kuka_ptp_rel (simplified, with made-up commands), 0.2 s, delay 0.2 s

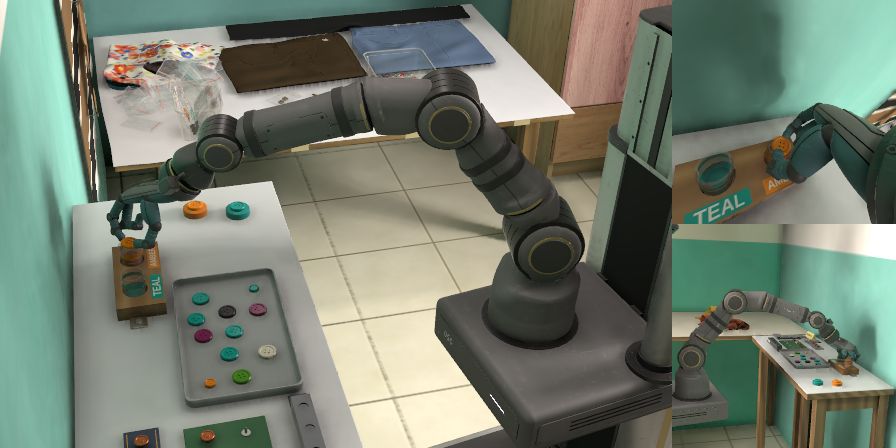R joints 19 29 -4 78 -2 28 45, 632 -204 48, 38 25 -89, 56 -83 1, 11, tips 14 23 91, 14 55 92, 5 37 55. Torso joints 332. Base. Camera 758 931 847, -30 -76 -57, -93 37 0

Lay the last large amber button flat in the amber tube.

PTP_REL {A1 -0.09, A2 -0.33, A3 -0.04, A4 -0.14, A5 -0.03, A6 0.46, A7 0.05}
GRIP(12.6)
SET_thumb({thumb_x 0.1, thumb_y -2.0, thumb_z 0.0})
SET_index({index_x 0.0, index_y 3.1, index_z 0.5})
